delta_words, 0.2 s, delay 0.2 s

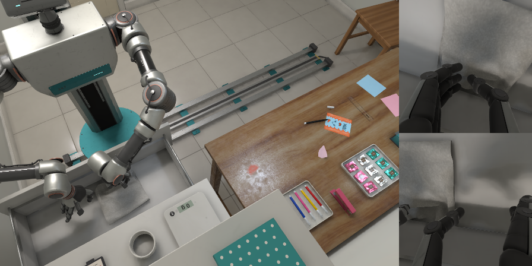R -480 1197 330, 11 99 4, -78 11 -61, 83, tips 0 -11 145, 23 100 132, 0 89 139, -23 99 132. L -352 1205 426, 6 100 5, -71 8 -70, 10, tips 0 13 145, 23 -15 147, 0 -15 147, -23 -15 147. Base. Camera 1857, 1 87 49, 100 -1 0

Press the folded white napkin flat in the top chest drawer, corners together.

R right 0 open 1t500500500i500503498m500500500r500500501 L left 13 down 2 tipaway 1 cw 5 close 1t500500500i500500500m500500500r500500500
